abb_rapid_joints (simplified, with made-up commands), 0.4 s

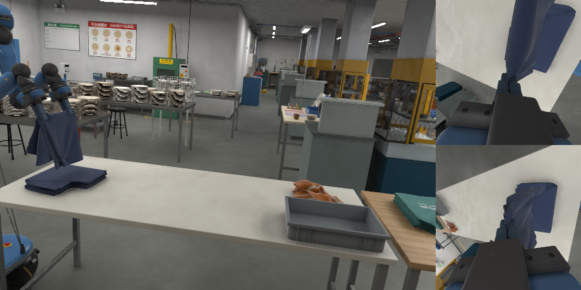R joints -18 17 114 -8 -107 103, 564 -91 351, 44 0 -90, -90 -1 -44, 7. L joints -17 17 114 -8 -107 -77, 564 98 351, 44 0 -90, -90 0 -44, 8. Torso joints 839. Base. Camera 1636 -1438 687, -18 95 -25, 98 21 8
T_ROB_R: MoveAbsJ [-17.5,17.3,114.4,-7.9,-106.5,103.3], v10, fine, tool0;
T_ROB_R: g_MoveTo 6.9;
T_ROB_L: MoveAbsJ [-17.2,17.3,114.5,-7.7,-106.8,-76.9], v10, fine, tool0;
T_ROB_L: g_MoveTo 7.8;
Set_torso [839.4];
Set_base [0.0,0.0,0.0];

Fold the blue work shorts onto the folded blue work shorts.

T_ROB_R: MoveAbsJ [-17.7,17.3,114.5,-8.2,-106.6,103.3], v20, fine, tool0;
T_ROB_R: g_MoveTo 6.3;
T_ROB_L: MoveAbsJ [-17.1,17.2,114.8,-7.7,-106.8,-76.8], v20, fine, tool0;
T_ROB_L: g_MoveTo 4.9;
Set_base [0.0,-0.1,0.0];
